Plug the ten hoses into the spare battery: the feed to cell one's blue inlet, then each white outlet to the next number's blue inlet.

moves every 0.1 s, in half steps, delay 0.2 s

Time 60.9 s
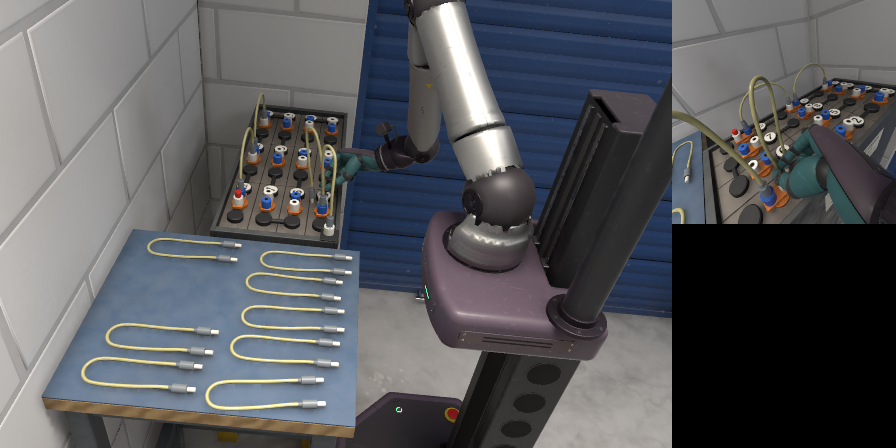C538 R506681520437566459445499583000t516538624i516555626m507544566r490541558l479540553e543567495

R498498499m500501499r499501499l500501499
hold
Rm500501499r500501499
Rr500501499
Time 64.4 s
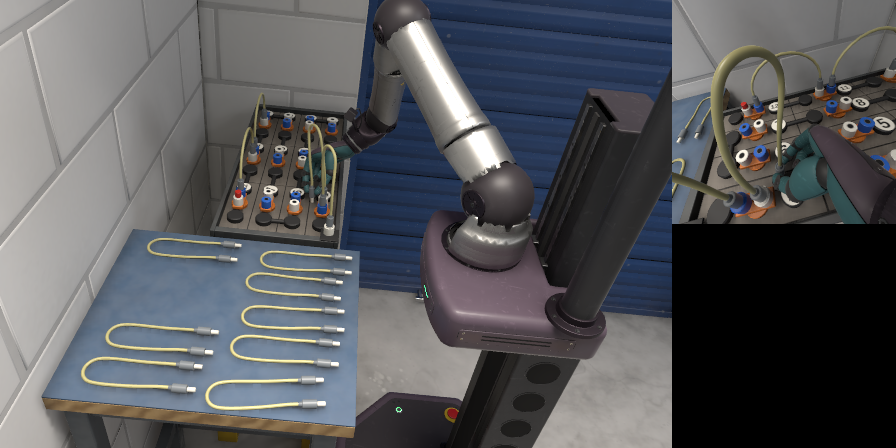C538 R498690527477572434415518549004t515534624i515562625m507543574r490540566l479539560e532579499

Rt501515495i502486495l501500497
Rm500500497r500500497
Rt501515495i502486495m500500497r500500497l501501498
Rm500500497l500500498
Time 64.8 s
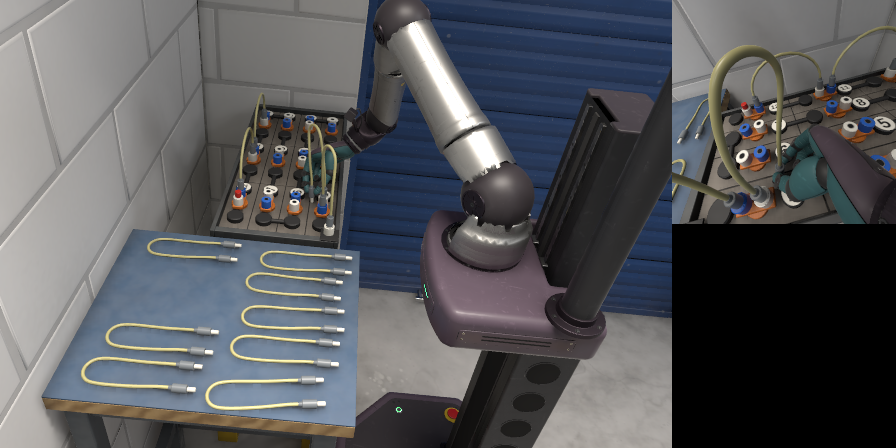C538 R498690527477571434415518549002t515535624i516560625m507543572r490540564l479539557e532580499

R501496498t502517494i503484494m500500497r500500497l500500498
R503486502t502518494i503483494m500500497r500500497l500500498
R505472506t502518493m500500497l500501498
R510456523504500501500m500500497r500501497l500501498
R514446541506502502500i503482493m500500497l500501498
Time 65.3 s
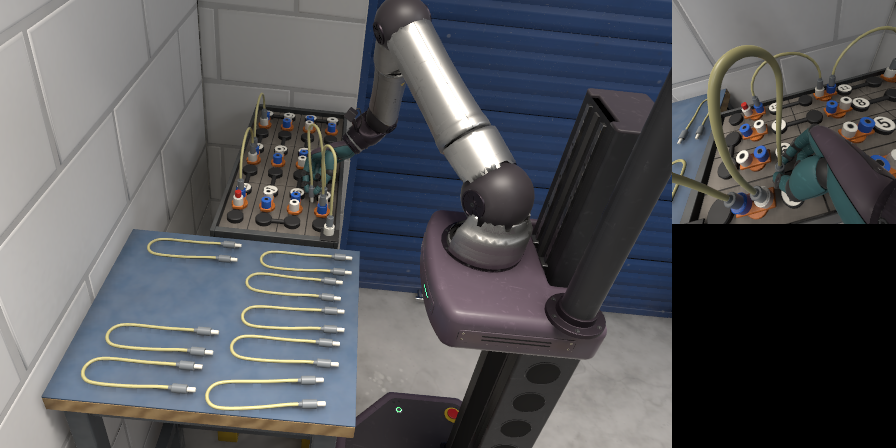C538 R498690527477571434415518549001t515536624i516560625m507544567r490540560l479540554e532579499

R522444570512502504500e517488500
R530448593515502504500t502517494m500501498r500501499l500501499
R535458612519502504500
R536468618522502507500
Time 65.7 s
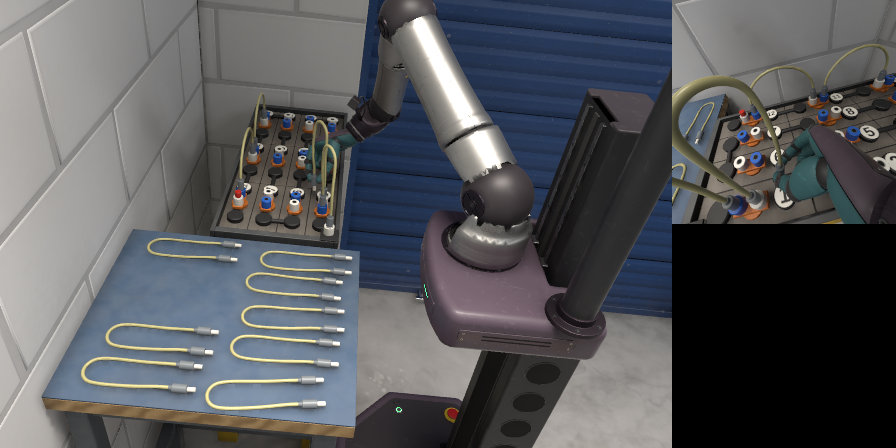C538 R499684531476572435415516550001t515536624i516560625m507544564r490541557l478541552e534576498

R534482611524502508500r499502499
R529494595524502508500
R520500573521504506500
R514502551515504504500
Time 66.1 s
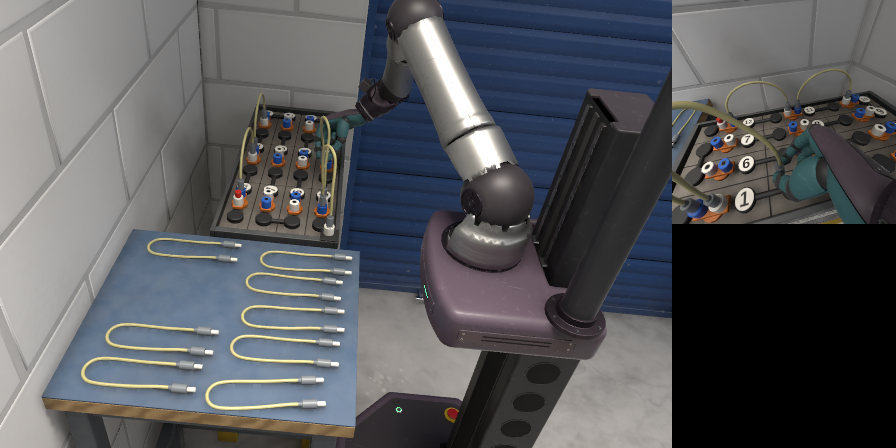C538 R505678550473578444415508552002t515536624i516560625m507545563r490542556l478542551e539579502

R507500530
R506500515506502502500
hold
hold
